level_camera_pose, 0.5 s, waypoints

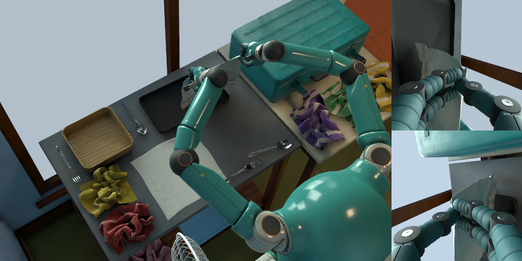R 216 1444 1230, -35 76 55, 39 65 -65, 0, tips 0 -4 145, 12 4 147, -12 4 147. L 18 1442 1108, -34 76 55, -39 -65 65, 0, tips 0 6 145, 12 -2 147, -12 -2 147. Base. Camera 2466, 2 85 52, 100 -2 0
R554861557465576555539565435000t500500500i500500500m500500500 L504860527466576555461435565000t500500500i500500500m500500500 B500500500

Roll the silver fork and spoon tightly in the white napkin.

R562875545470583547543556429000t500525484i500478488m500478487 L512874514471583548457444571000t500474484i500521488m500522488
